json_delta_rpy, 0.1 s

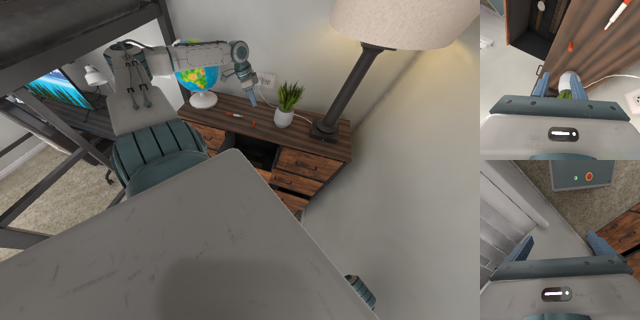R 350 -168 821, 0 0 -100, 0 100 0, 110. L 499 573 1185, 24 -28 -93, 52 85 -12, 40. Camera 92 63 1640, 31 48 -82, 84 -54 0

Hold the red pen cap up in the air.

{"left": {"position": {"x": 1.2, "y": 2.3, "z": -20.5}, "rotation": {"roll": 0.1, "pitch": -2.5, "yaw": -2.4}}}
